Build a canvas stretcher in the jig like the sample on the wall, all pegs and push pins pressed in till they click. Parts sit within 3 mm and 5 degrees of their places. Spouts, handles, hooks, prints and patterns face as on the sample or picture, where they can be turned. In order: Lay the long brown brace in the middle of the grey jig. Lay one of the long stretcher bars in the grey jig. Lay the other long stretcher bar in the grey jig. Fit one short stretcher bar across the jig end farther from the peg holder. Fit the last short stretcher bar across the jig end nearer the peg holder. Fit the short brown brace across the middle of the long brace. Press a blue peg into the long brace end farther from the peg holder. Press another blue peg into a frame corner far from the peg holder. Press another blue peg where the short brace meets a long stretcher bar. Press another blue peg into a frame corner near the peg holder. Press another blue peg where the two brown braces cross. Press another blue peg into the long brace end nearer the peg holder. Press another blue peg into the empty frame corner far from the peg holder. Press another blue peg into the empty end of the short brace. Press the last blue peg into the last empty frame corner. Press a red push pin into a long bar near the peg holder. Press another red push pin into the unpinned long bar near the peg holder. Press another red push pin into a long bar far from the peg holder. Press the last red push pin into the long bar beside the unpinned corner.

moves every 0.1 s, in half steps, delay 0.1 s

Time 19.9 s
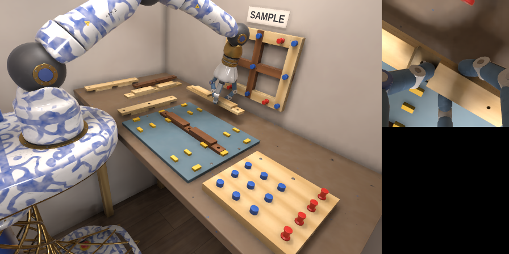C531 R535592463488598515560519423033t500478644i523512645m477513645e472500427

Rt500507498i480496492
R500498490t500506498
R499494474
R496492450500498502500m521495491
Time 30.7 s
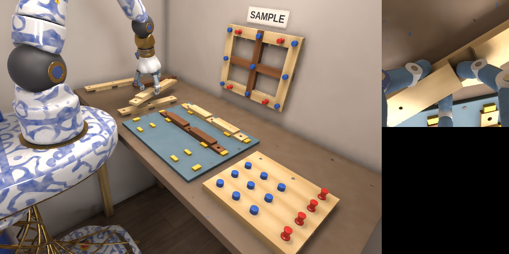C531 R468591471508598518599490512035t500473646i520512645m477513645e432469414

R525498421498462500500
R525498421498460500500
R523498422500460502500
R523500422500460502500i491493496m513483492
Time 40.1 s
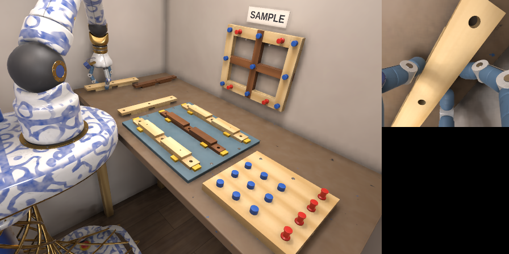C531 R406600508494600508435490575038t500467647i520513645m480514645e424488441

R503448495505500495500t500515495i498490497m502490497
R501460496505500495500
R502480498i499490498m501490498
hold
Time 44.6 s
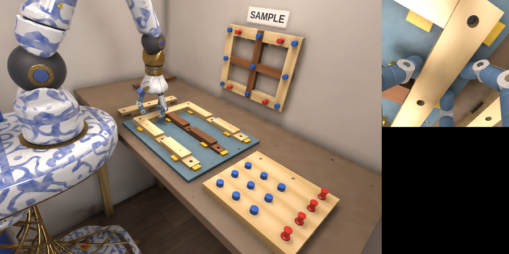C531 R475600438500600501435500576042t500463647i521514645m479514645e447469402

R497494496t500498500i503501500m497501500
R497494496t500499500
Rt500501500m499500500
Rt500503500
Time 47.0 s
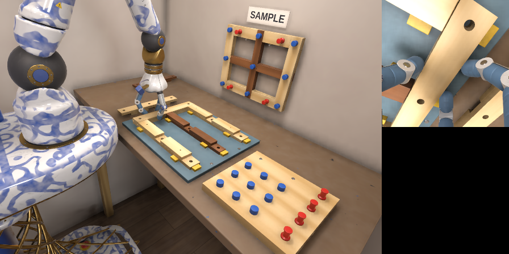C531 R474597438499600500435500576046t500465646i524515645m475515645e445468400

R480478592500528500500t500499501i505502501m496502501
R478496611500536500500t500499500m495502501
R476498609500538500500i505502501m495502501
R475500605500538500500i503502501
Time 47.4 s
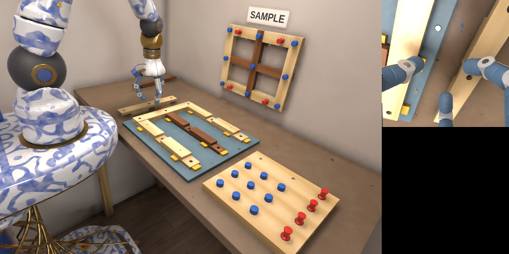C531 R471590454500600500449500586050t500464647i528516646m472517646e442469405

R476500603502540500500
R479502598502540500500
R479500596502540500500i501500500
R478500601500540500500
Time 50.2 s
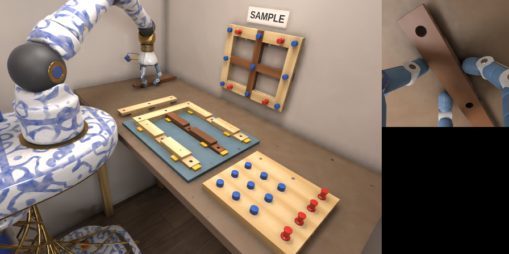C531 R455601522500600500526500596041t500472647i525514647m475515647e438504450

Rt500504498i492496496m506497497
Rt500508496i486492493m511495495
Rt500511496i484491492m514494494
Ri484490493m512496496
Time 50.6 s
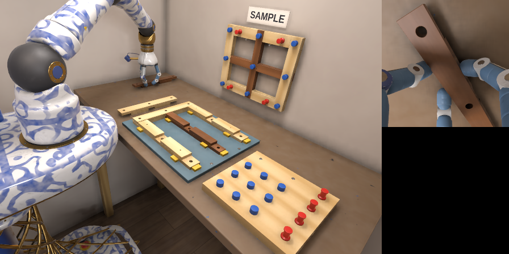C531 R455601522500600500526500596032t500476645i523514646m480509645e438504450

Ri483488492m510500497
Ri485489493m509502498
Ri485488493m509503498
R500496500m510503498
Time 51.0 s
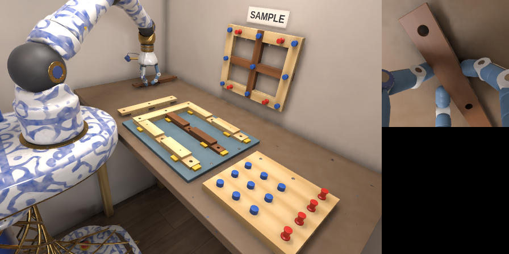C531 R455601522500600500526500596029t500479645i523514646m482507644e438504450

R500480500502500498500
R500460500504500497500m510504497
R500448500505500495500
R500452498505500495500t500507497i482490492m509496495
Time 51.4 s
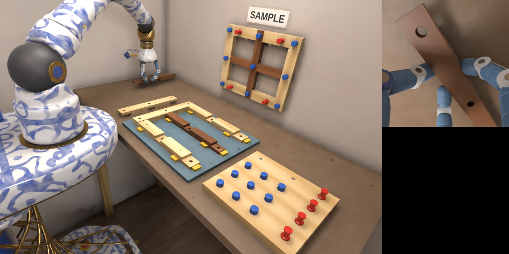C531 R455596522501600502526498596029t500479645i525513647m483509645e438502449

R500468498
hold
Rm508500497
hold
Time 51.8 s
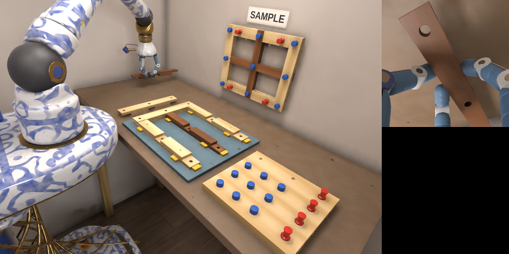C531 R455591522503600504526496596027t500480644i524515647m484505643e436497447

R502500498i483488492m508503498
R508498480
R516494458
R527492431
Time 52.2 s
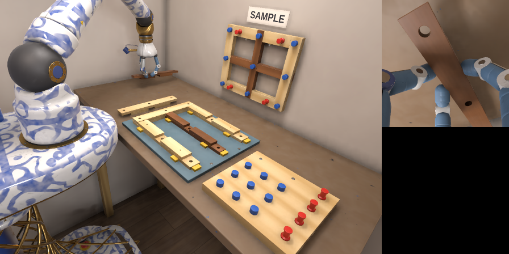C531 R456591520503600503526496596027t500481644i524514647m484505643e436496446

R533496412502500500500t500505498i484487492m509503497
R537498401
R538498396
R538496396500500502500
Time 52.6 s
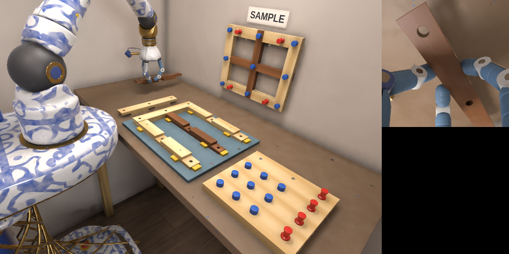C531 R463590502504600505526494596027t500480644i525514647m484506643e439485435

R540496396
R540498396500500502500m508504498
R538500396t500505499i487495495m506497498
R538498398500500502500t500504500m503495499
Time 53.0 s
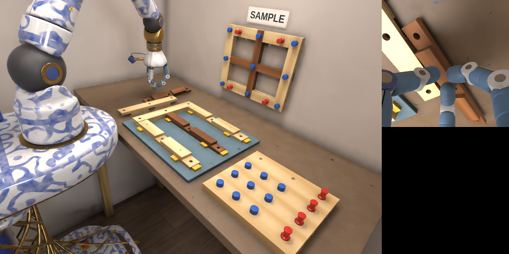C531 R471590480503600506526493596009t500485642i510503640m492509641e442476422

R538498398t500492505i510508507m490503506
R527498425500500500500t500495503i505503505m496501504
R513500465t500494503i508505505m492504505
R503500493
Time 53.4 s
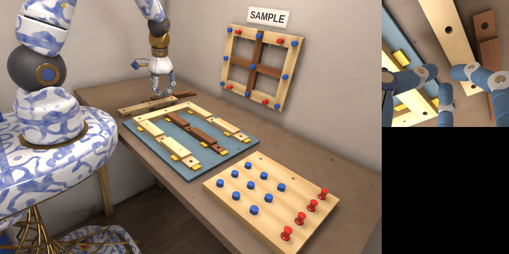C531 R478590462502600507526492596016t500482645i514508645m487508645e443471410

Rm496502501
hold
R498500498t500498500i503502500m497502500
R477500488t500492500i507504500m493504500
R452500477498504500500t500487500i511507500m489506500
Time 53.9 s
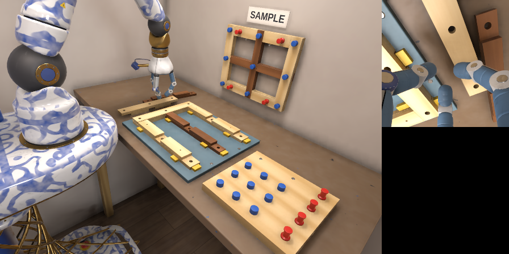C531 R478590462502600507526493596024t500479646i517510646m482510646e443471410

R428502470492510502500t500486500i513507500m488507500
R419508466487516505500m491505500
R435520473489514504500i505503500m495503500
R459530482
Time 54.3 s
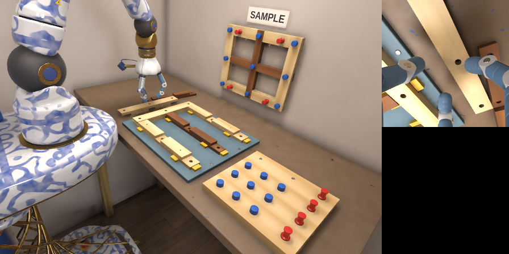C531 R465591456501600502532498595054t500464646i530517646m470517647e436468408

R482524490
R493510497
hold
hold
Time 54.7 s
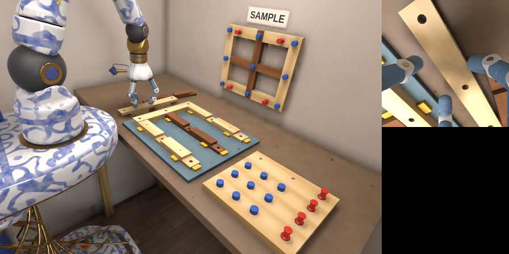C531 R460595454501600500535500594057t500463646i532518646m468518647e436468409

R500518502
R501534504
R501536504
R500526502
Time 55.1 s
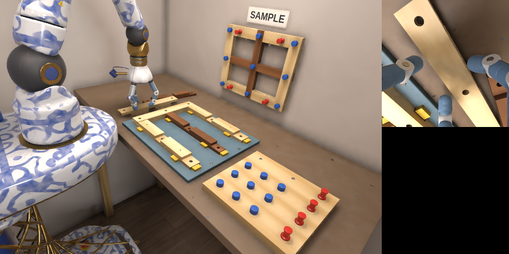C531 R460599454500600500535500594057t500463646i532518646m468518647e437470412

R500514498
hold
hold
hold
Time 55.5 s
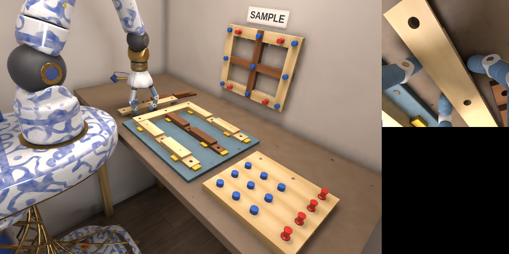C531 R460602454500600500535500594057t500463646i532518646m468518647e439472415

Rt500505500i495497500m505497500
Rt500511500i491494500m510495500
Rt500512500i490494500m510494500
Rt500502499i495497498m504498498
Rt500504497i488493495m508497496
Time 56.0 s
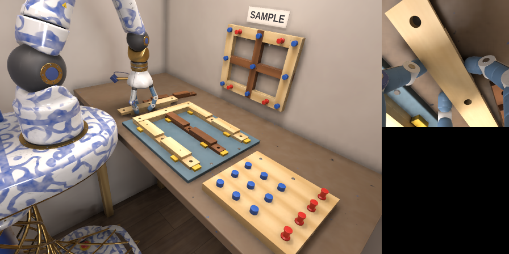C531 R460602454500600500535500594045t500471647i529517648m474514647e439471415

Rt500508496i483490492m512496494
Rm511498496
Rt500510497i482489493m513498497
Ri483489493m512500497
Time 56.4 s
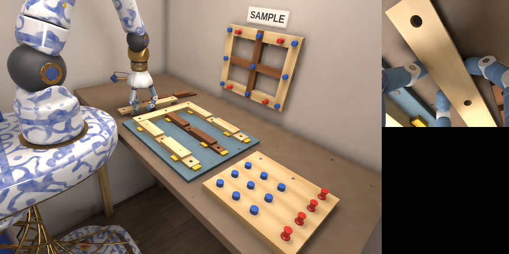C531 R460602454500600500535500594041t500472645i528516646m476510644e439472415

Rm512501497
hold
R500488500502500500500
R500468500504500497500i483488493m512503497
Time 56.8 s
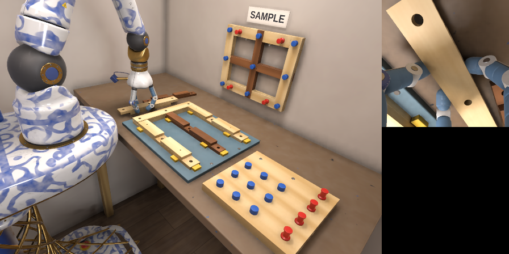C531 R460602454500600500535500594040t500474645i528517647m477510645e439471415

R500454498503500495500
R500450500503500495500
R500460500503500495500
R500480500i481490494m510495496
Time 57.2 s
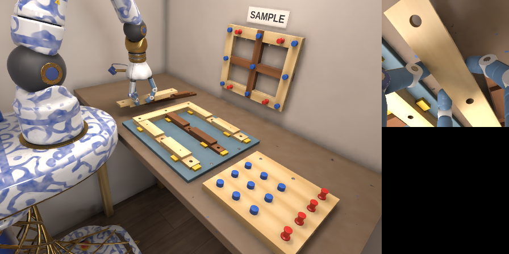C531 R460593454503600503535496594040t500474645i530516647m479512645e434468408

hold
R500500500
Ri482489493m510500497
R508498490
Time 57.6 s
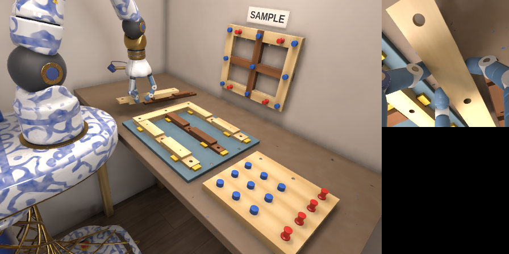C531 R460592454504600503535496594037t500475645i529517647m479507644e433467406

R523496473i483488493m510502497
R543494452502498502500
R562494432
R573498420i483487493m510503497
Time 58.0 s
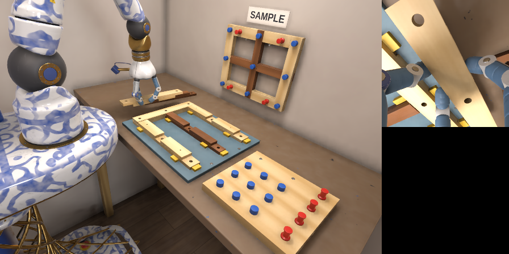C531 R466591447504600504534495594037t500475645i529517647m480507644e434466403

R576498415500498500500
R578498412500498502500
R580498412500498502500
R580498412500498500500
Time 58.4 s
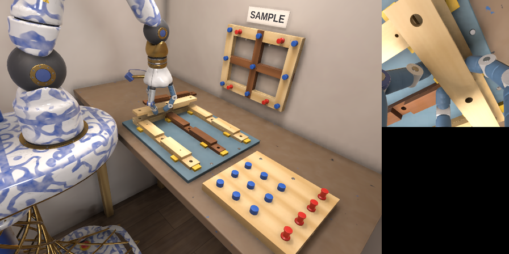C531 R482591430502600505533495594037t500475645i530516647m480508644e438465396

R580498412500496500500m510504498
R580498412
R580498414500498502500
R580498412502498500500i480490493m508498497
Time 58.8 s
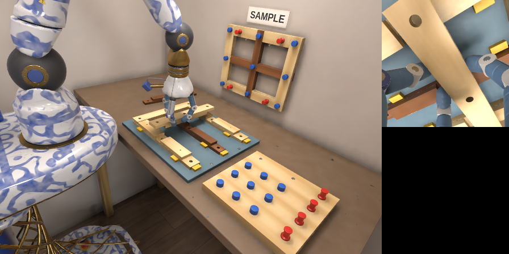C531 R498590411501600505531495595037t500475645i531516647m481509644e446466391

R580498412502498500500
R578500414500498500500
R577502417
R565506427
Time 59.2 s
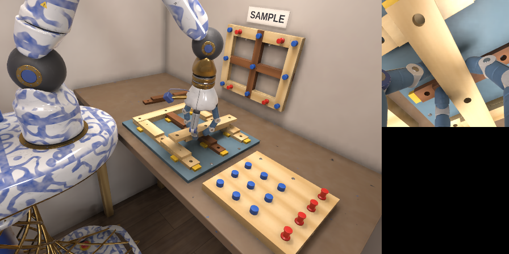C531 R515590393500600506530494595037t500475645i529517647m480507644e456470386

R546514446i483488493m510501496
R526516470
R512510489
hold
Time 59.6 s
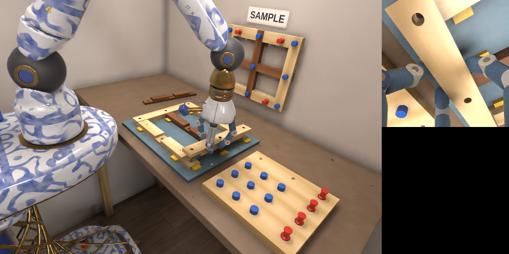C531 R524593383500600506530494595036t500475645i529516647m480506644e464475382

Rt500506498m509503498
hold
R500500500
R500502498502498500500
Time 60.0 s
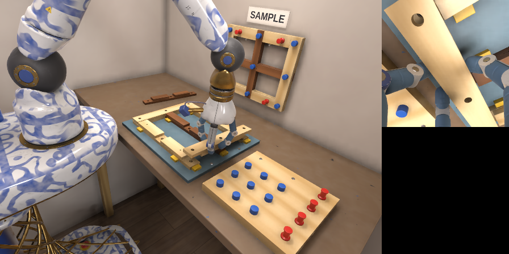C531 R524593383500600506530494595036t500476645i530516647m480507644e464475382

R499510496504498499500
R497518495505498497500
R497522496i482487493m510503497
R498520498
